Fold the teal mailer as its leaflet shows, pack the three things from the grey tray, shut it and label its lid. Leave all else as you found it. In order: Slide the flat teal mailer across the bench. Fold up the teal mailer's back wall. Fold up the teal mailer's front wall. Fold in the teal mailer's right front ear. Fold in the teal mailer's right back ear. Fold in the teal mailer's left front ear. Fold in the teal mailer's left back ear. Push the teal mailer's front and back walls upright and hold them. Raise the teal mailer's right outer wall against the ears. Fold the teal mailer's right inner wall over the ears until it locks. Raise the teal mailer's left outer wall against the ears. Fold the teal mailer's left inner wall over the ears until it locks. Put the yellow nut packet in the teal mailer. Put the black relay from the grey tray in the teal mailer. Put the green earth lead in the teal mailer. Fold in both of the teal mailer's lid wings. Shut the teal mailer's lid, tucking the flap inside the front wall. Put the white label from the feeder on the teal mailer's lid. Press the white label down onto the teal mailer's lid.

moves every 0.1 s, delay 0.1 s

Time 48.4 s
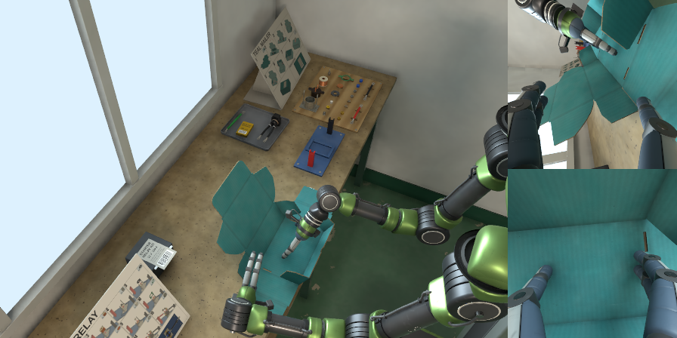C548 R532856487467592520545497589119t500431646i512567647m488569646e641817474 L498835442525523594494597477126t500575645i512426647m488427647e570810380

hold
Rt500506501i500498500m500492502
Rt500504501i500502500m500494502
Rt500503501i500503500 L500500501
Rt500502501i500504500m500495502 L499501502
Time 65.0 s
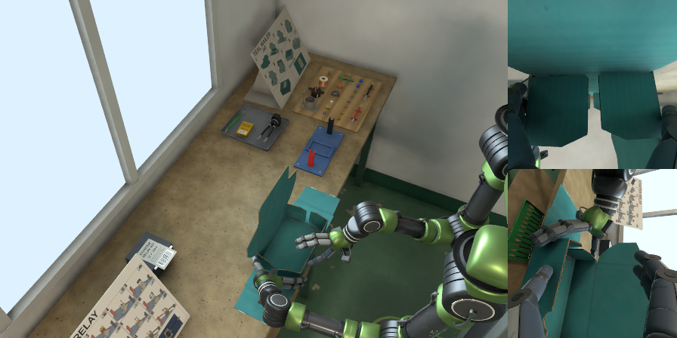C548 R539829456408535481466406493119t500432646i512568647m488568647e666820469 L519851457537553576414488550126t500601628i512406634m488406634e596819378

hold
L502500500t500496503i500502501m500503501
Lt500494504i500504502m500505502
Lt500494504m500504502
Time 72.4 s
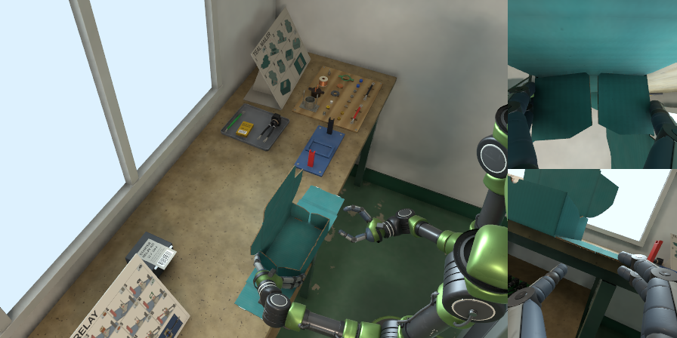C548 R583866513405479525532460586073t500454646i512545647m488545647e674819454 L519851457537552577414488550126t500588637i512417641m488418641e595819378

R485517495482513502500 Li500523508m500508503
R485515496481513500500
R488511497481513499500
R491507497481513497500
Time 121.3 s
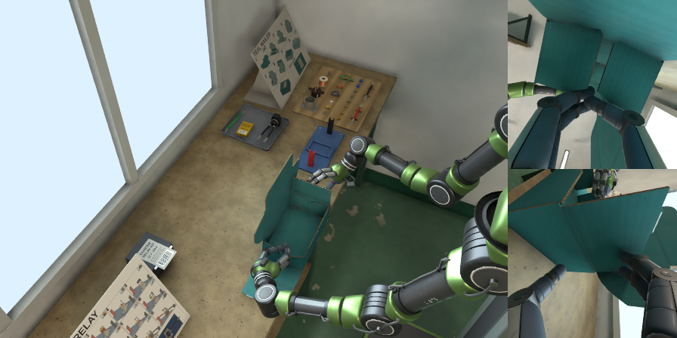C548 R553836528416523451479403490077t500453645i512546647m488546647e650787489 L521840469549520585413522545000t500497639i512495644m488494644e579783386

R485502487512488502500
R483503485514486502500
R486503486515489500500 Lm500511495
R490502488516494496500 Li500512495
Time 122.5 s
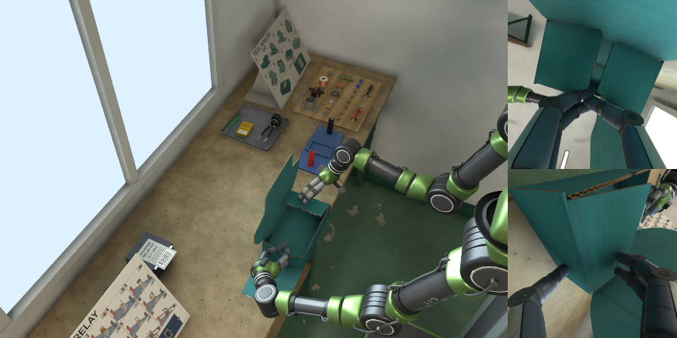C548 R545839519432559457471424441065t500458645i512542646m488539646e648787483 L521840469549520585413522545000t500497640i512495644m488495644e579783386

R496505493517501492500t500507500i500495500m500496500
R496506493517501492500
R497506494517500492500
R497507495517500491500
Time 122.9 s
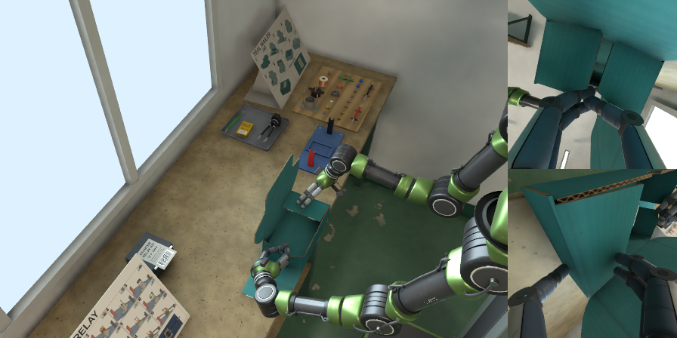C548 R544841518438573471464441428062t500459645i512539646m488537647e647788480 L521840469549520585413522545000t500497640i512495644m488495644e579783386

R498508495518500491500
R498508496518500491500
R499508497518500491500
R499508498517500492500
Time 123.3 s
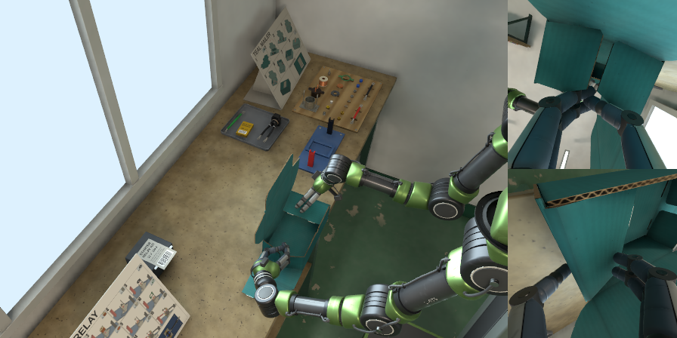C548 R544843517447584487459461417058t500461645i512538646m488536647e646788477 L521840469549520585414522545000t500497640i512495644m488495644e579783386

R499508500517500492500t500506499i500494500m500497499
R500508501517500492500 Lm500512494
R501507501516501495500t500505500i500494500m500496500
R502507502514501500500t500505500i500494500m500497500
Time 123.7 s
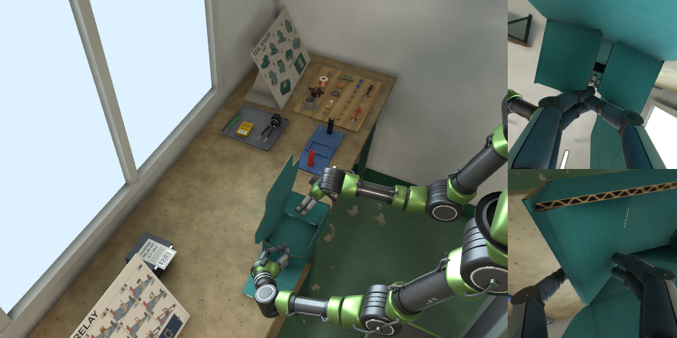C548 R543846518455589505457483411053t500465645i512536646m488534646e643787476 L521840469549520585413522545000t500497640i512495644m488495644e579783386

R502508502513501504500i500495500m500497500
R503509503512501505500t500505500i500495500m500497500
R503510504511501509500i500495500m500497500
R503511506511501514500t500504500i500495500m500496500
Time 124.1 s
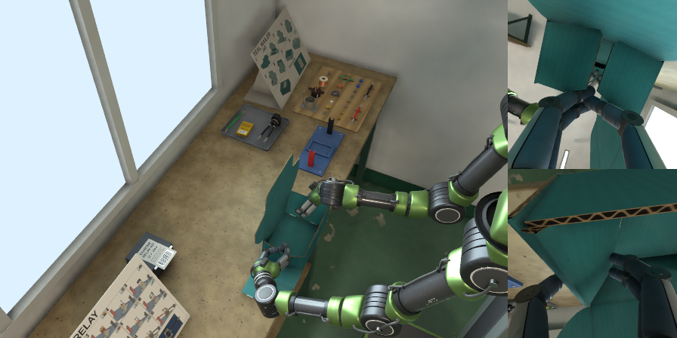C548 R544848518454587519456497410045t500469645i512531646m488531646e645788474 L521840469549520585413522545000t500497640i512495644m488495644e579783386

R504510506509501515500t500504500i500495500m500496500
R503506504506500511500t500504500i500495500m500496500
R503502503503500507500t500504499i500494500m500496500
R502501503502500505500t500505499i500493499m500495500
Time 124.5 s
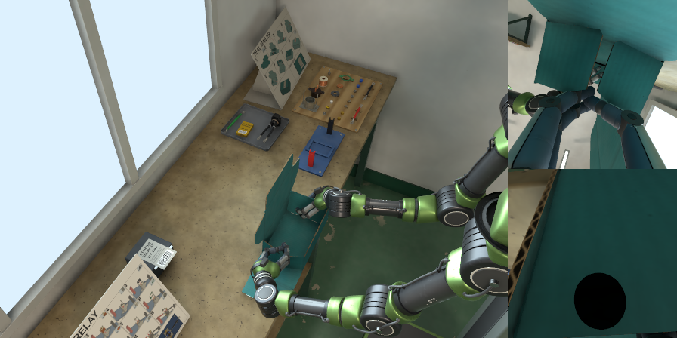C548 R544851520442576529456500410036t500474645i512528646m488526646e651789472 L521840469549520585413522545000t500497640i512495644m488495644e579783386

R502501503502500505500t500506499i500493499m500495500
R502501503502500504500t500506499i500492499m500495499
R502500502502500503500t500506499i500492499m500495499
R501500502t500506498i500491498m500494498
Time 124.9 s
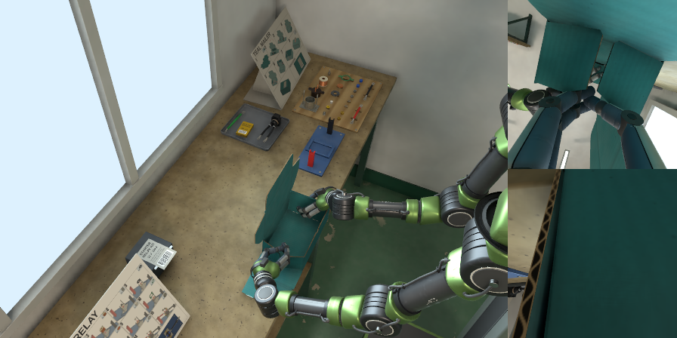C548 R545851521438572530456500410025t500480644i512524646m488521646e653789472 L521840469549520585414522545000t500497640i512495644m488495644e579783386

Rt500506498i500491498m500495499
Rt500505499m500496500
Rt500506499i500493499m500496500
Rt500507498i500493498m500495499
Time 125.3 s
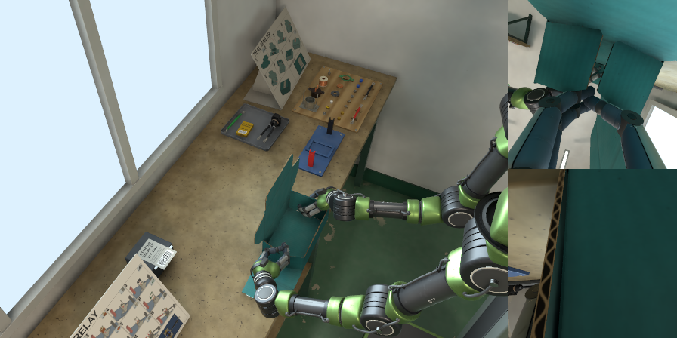C548 R545851522437571531456500410015t500484643i512518645m488516645e654789472 L521840469549520585414522545000t500497640i512495644m488495644e579783386

Rt500508497m500495498
Rt500511496i500492498m500493498
Rt500511496m500493498
Rt500512496i500494499m500493498
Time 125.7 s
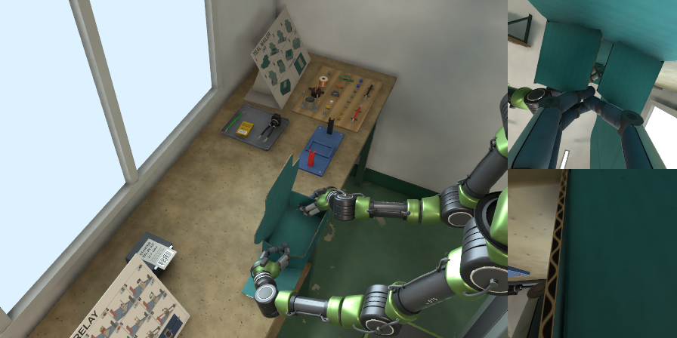C548 R545851522437571531456500410009t500487643i512513644m488512644e654789472 L521840469549520585414522545000t500496640i512495644m488495644e579783386

Rt500512495i500495499m500493498
Rt500513495i500494498m500492497
R500501498501500500500t500512495
R500502498502500498500t500510497i500497499m500495498
R500504498504500497500t500508498i500499500m500496499
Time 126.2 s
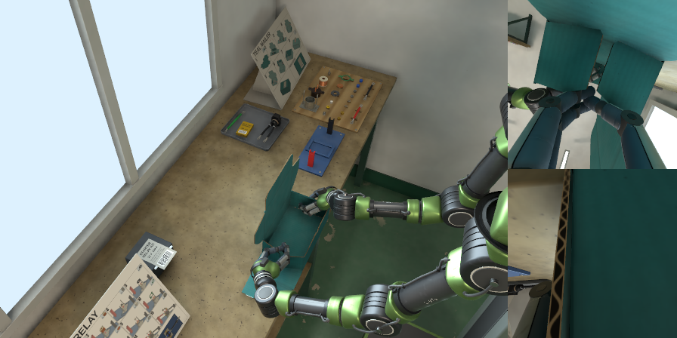C548 R545851522437571532456501410005t500488643i512510644m488510644e654789472 L521840469549520585414522545000t500497640i512495644m488495644e579783386

R500505498504499497500t500506498m500497499
R500508498504499497500i500499500m500498499
R500513499t500505498i500499500m500498500
R500516499i500499500m500499500
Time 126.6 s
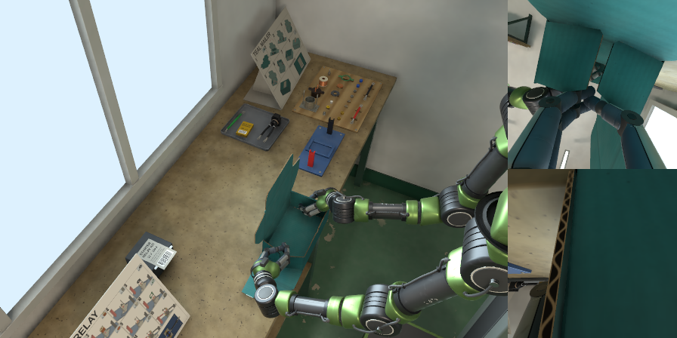C548 R545852522439572535456506410006t500488643i512511645m488510644e652789472 L521840469549520585413522545000t500497640i512495644m488495644e579783386

R500519499i500497499
R500520499t500505499
hold
Rt500505498i500498499
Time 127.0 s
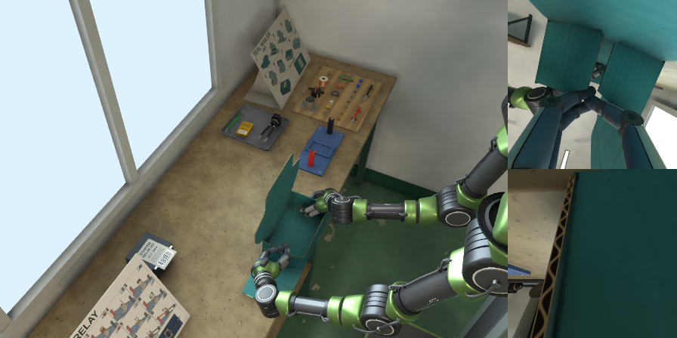C548 R545853522442574534457507410006t500487644i512511645m488510644e650789472 L521840468549520585414522545000t500497640i512496644m488495644e578783386

hold
hold
hold
hold
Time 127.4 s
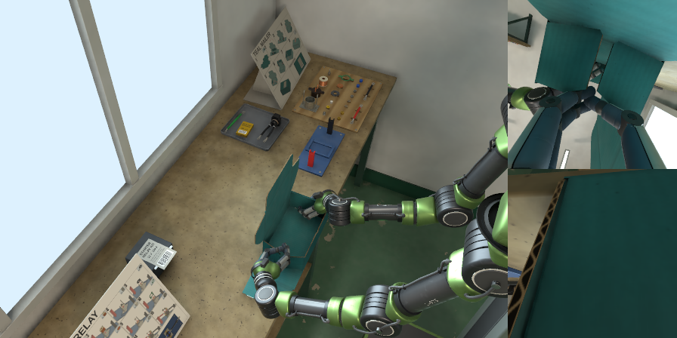C548 R545855521444575535456509411008t500484645i512509644m488509644e649789472 L521840468549520585414522545000t500497640i512496644m488495644e579783386

R502517503498498508500t500507498i500501501m500501500
R502520502497498511500t500506498i500502501
Rt500505499i500503502m500503501
R503520503498497509500t500505499
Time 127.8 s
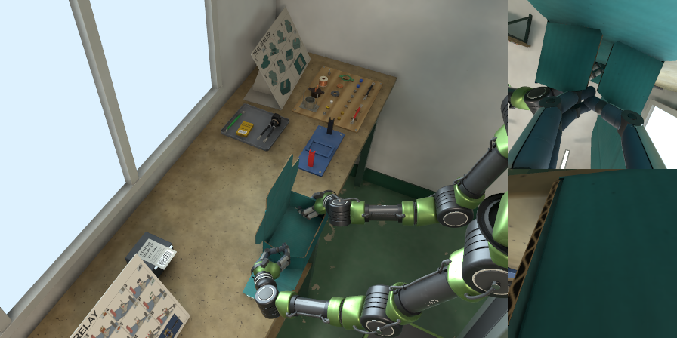C548 R544855521442574535454507411009t500483645i512508643m488510644e649789472 L521840468549520585414522545000t500497640i512496644m488495644e579783386

Ri500506503
Rt500506498
Rm500501500
Rm500501501
hold
Rt500506499
R503518506500496509500t500505499i500508504m500502500
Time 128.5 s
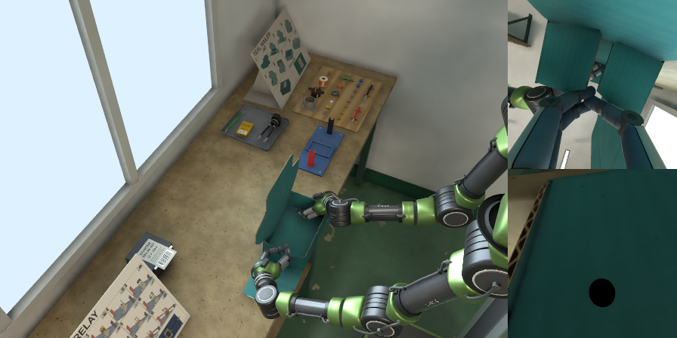C548 R544855521441573535453505412012t500480646i512506642m488513646e649789472 L521840468549520585413522545000t500497640i512496644m488495644e579783386

R502517506500496511500t500502499i500511504m500503500
R502517506500496512500t500501499i500512504m500504500
R502517507500496511500i500513505m500504501
Ri500513505
Ri500514505
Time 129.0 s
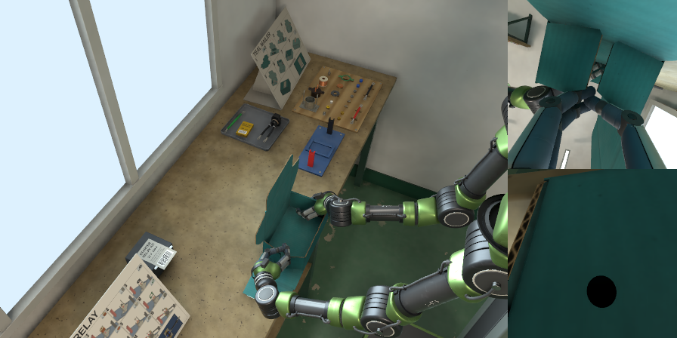C548 R544855520440572534454503411017t500478646i512509643m488517646e649789472 L521840468549520585413522545000t500497640i512496644m488495644e579783386

Rt500504499i500516505
Ri500518506
Rt500505499i500520506
R503516507501496509500t500503499i500512505m500499499
R502510505501497504500t500505499i500505503m500496499
R501503502501497498500t500508497i500501502m500494498
R501499502498496495500t500510497i500500501m500494498
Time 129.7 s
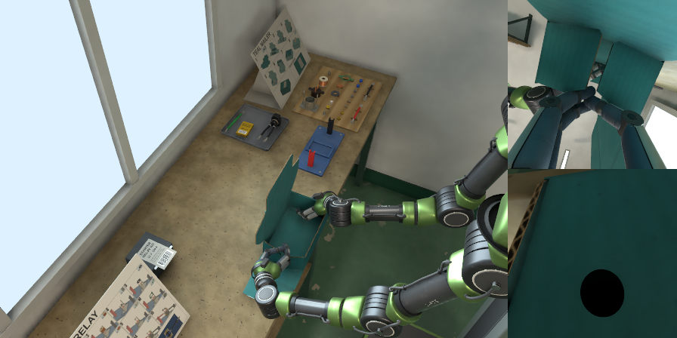C548 R544855520441573535453504412017t500479646i512511643m488516646e649789472 L521840468549520585414522545000t500497640i512496644m488495644e579783386

R501498503495496494500t500509497
R502498503493497497500i500498500m500497499
R502498503494499499500t500507498i500497500
R502498502496499501500t500506498m500498500
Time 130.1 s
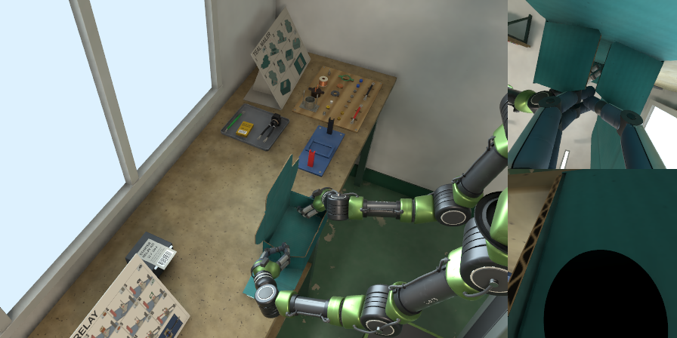C548 R544854522445578530456503410010t500484644i512510644m488511644e648789473 L521840469549520585413522545000t500496639i512495644m488495644e579783386

Rt500506498i500498500
R501500500499499501500t500503499i500500501m500500501
R500500500t500500501i500502501m500502501
hold
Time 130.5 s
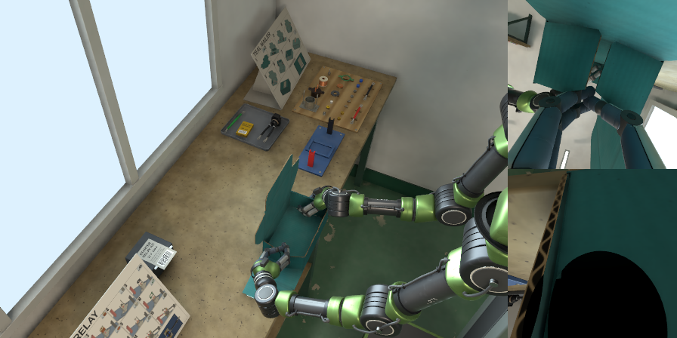C548 R545854522445579527456500410008t500485644i512510645m488510645e649789473 L521840469549520585413522545000t500496639i512495644m488495644e579783386

Rt500501500i500501500
R500501500502500504500t500499500i500504501m500504501
R500503500503500507500t500497500i500507501m500506501
R500505501504500509500t500496501m500506501
R500507502503500510500
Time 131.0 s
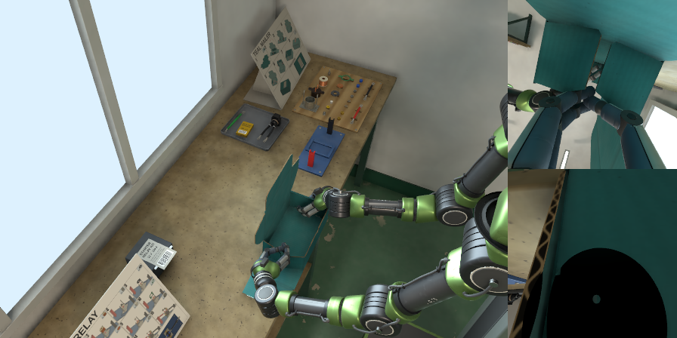C548 R544854522442576528456500410014t500483645i512514646m488514646e650789473 L521840469549520585413522545000t500496640i512495644m488495644e579783386

R501509504503500511500t500499500 Lt500491495
R501512504503501511500
R502514504503501509500
Li500512494
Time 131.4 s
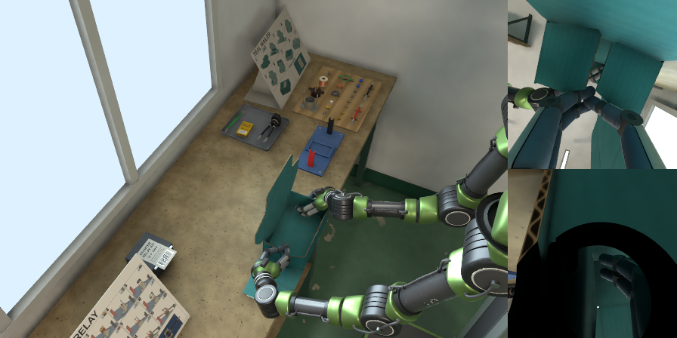C548 R543852523436571530456498410020t500481646i512518647m488518646e652789472 L521840468549520585413522545000t500497640i512496644m488495644e579783386

hold
hold
hold
R503517504
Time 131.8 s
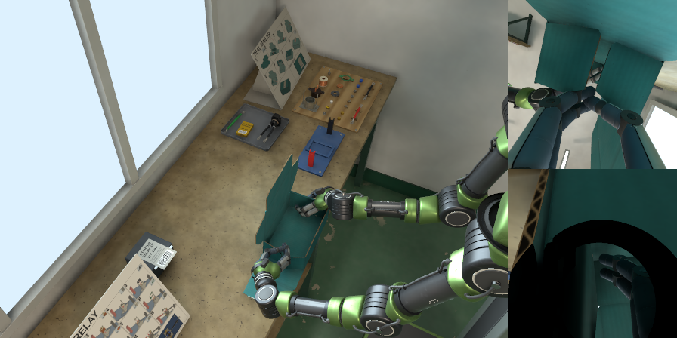C548 R543852522436571529457498410020t500481645i512518647m488518646e651789472 L521840468549520585414522545000t500496640i512496644m488495644e579783386

R503519504
R504520504
R504520504503500507500
hold
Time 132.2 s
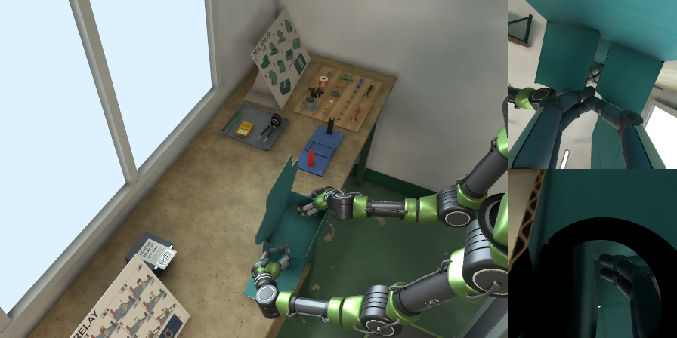C548 R543852523435570529456496410020t500481645i512518647m488518646e651789473 L522840468549520585414522545000t500497640i512496644m488495644e579783386

hold
hold
R506524505
R506528505
R507529505
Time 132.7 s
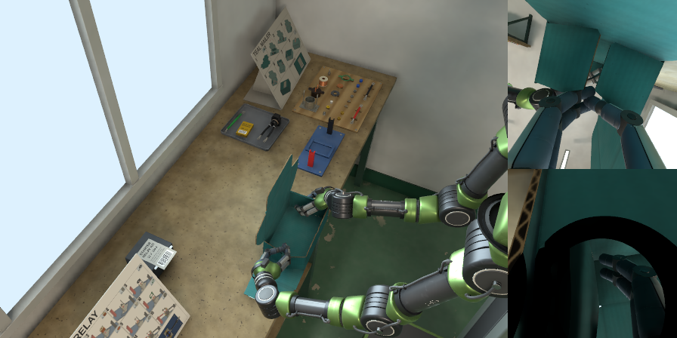C548 R543852523435570529455495411020t500481645i512518647m488518646e651789473 L522840468549520585414522545000t500497640i512496644m488495644e579783386

hold
R499501502500500502500 L499501502
L499501502
L500501502500500500500
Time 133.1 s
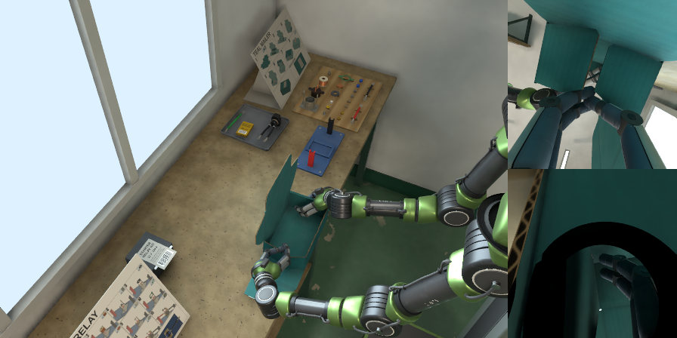C548 R543854522438573527455496411020t500481645i512518647m488518646e650789473 L521841468549520585414522545000t500497640i512496644m488495644e579783386

R499500502
hold
L503500499
L506500498
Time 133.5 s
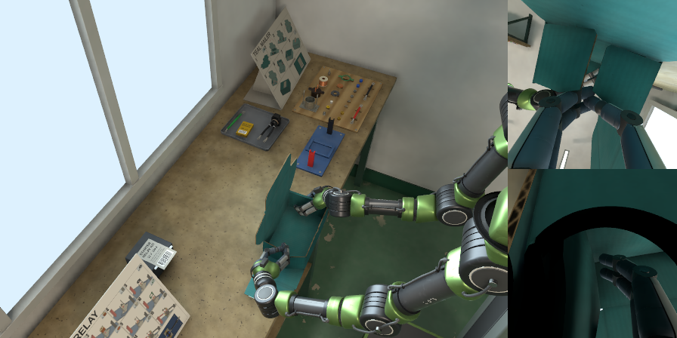C548 R542853523436572528455494411020t500481645i512518647m488518646e650789473 L521841469549520585414523545000t500496640i512496644m488495644e579783386

L508500497t500493496i500511496m500510496
Lt500491495i500512495m500512495
Rt500494500i500506500m500506500 L504498498t500490494i500512494
Rt500492500i500508500m500509500 L501491498i500513494m500513494
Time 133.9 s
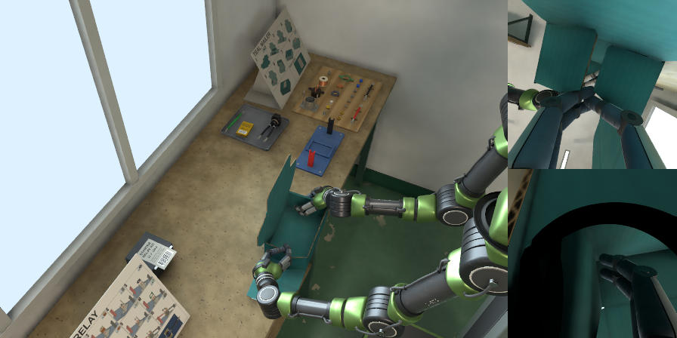C548 R542853523436571528455494411020t500481645i512518647m488518646e651789473 L523841468549520585414523545000t500497640i512496645m488495645e581784385

L498485493t500490494i500512494m500512494
Rt500496500 L493482482
Ri500502500 L490485472499501502500t500492495i500510495m500510495
L493491469495502508500t500508502i500495500m500495500
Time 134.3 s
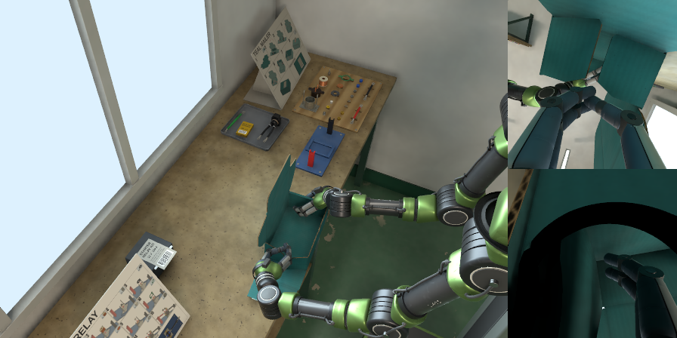C548 R542853523436571528455494411036t500473645i512525647m488526646e651789473 L522837465549520585414522545000t500497640i512496645m488496645e584785383

R502499499 L500497472491503514500t500531506i500473503m500473503
R505486498 L506500478488504517500t500544506i500467503m500467503
R509473497 L508500483487505518500i500465501
R513465495 L509499487486505518500t500524500m500479499
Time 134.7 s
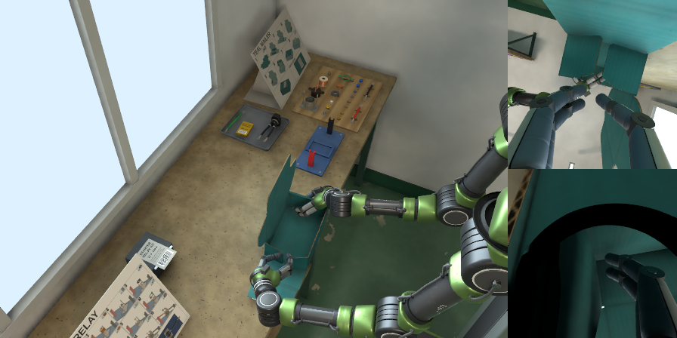C548 R542852523436571528455494411037t500472645i512526647m488527646e652789473 L521835455548534581412515546029t500522646i512477648m488476648e589787379

R515465494 L510498490485505518500t500511499
R516468493 L510498492485505518500
R514470493500498499500t500494500i500506500m500506500 L510498493485505517500
R507477492500492497500t500486500i500515500m500514500 L510498494485505517500
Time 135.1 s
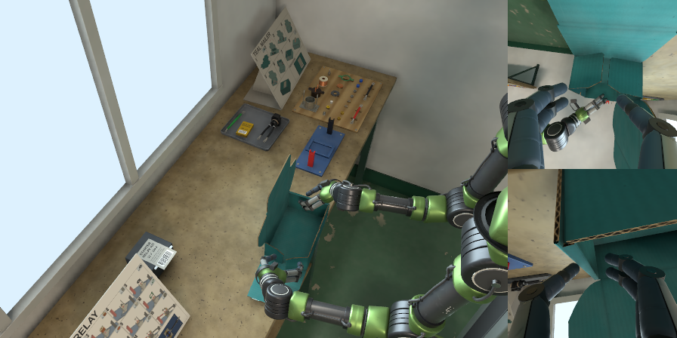C548 R547840521435571528455494411037t500472645i512526647m488527646e659790471 L523835451543557570413504549073t500545646i512455647m488456647e597789378

R500483491501485495500t500478500i500522500m500521500 L510498496485504517500
R496487491501480494500t500478500i500523500m500522500 L510498496485504518500
R495488491501479494500 L511498497486505518500
R495489490501478494500 L511498496486505518500
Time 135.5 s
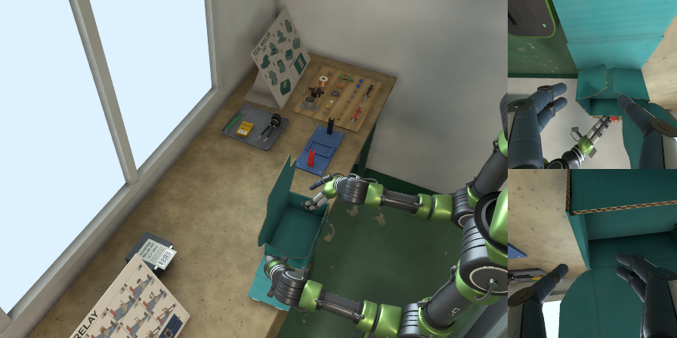C548 R548833518435574519468497405077t500452646i512546647m488546647e662790470 L526835449532577556416495554074t500546646i512455647m488455647e604790376

R495488490502479494500 L511497497486505518500
R494488490502478494500 L511498496486505518500
R494488490502479494500 L511498496487506518500
R494489490502478494500 L510498495488507519500
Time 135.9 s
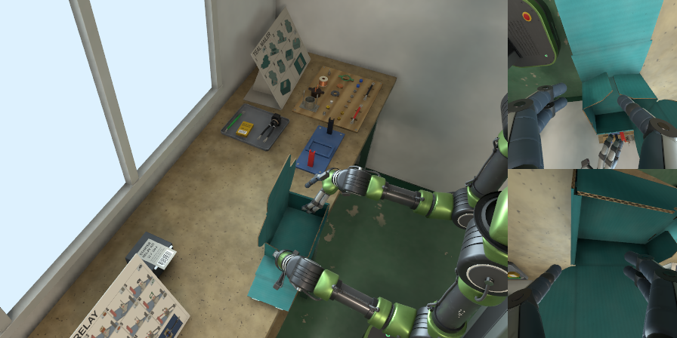C548 R546829514439579504493500400092t500445646i512554647m488553647e662790470 L530835447516590539421487561074t500546646i512455647m488455647e611790374

R494489490502478494500 L510499495488507519500
R495489490502478494500 L510499495488508519500
R495489490502479494500 L510500494488508518500
R495488489502479494500 L510500494489508518500
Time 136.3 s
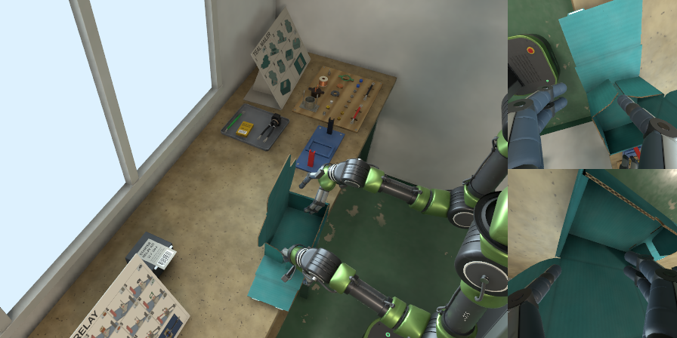C548 R544826511446583491519502402092t500445646i512554647m488554647e659790472 L532835445497597525431480569074t500546646i512455647m488455647e617790370

R495489489502479494500 L510500494489508519500
R495489489502478494500 L510501493489509519500
R494489490502478495500 L510501493489509519500
R494489490502478495500 L510501492490509519500
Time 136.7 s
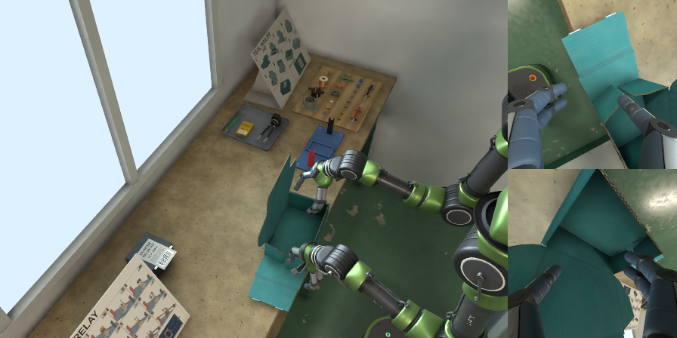C548 R542822507456587480544501410092t500445646i512554647m488554647e654789473 L535835443477596513443476579074t500546646i512455647m488455647e622789364

R495489490502479495500 L510502492490510519500
R495489489502479494500 L509501491490510519500
R495490490502481495500 L508501491490510518500
R497493493501487497500 L508501491490510518500
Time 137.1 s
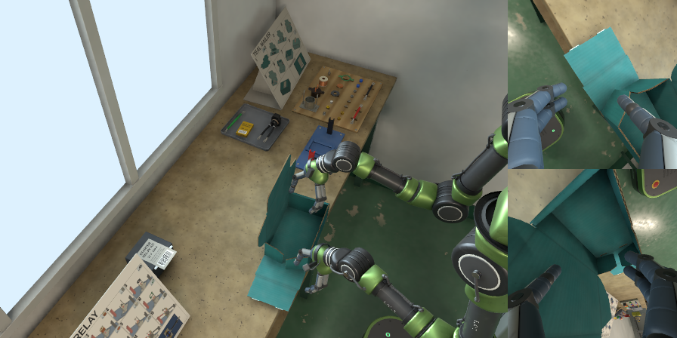C548 R540819503468591472566500425092t500445646i512554647m488554647e648788476 L538835440456590505459475588074t500546646i512455647m488455647e626788357

L508502491490511518500
L508502491491511518500
L508502490491512518500
R501499500500500500500 L508502490491512518500
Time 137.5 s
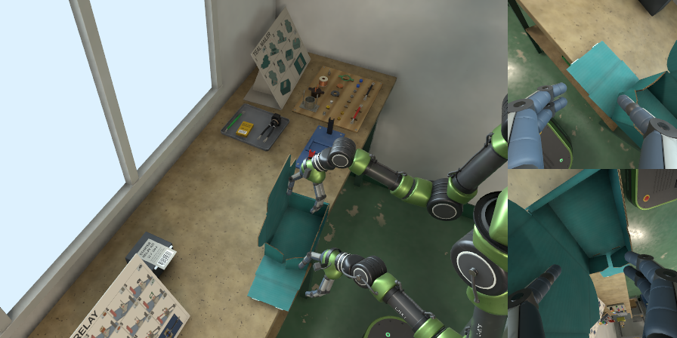C548 R539817501474592470574499433092t500445646i512554647m488554647e645787477 L540836437438578501476479595074t500546646i512455647m488455647e629786350

L507501490490512518500
L507501490490512518500
L506501491491511516500
L505501494
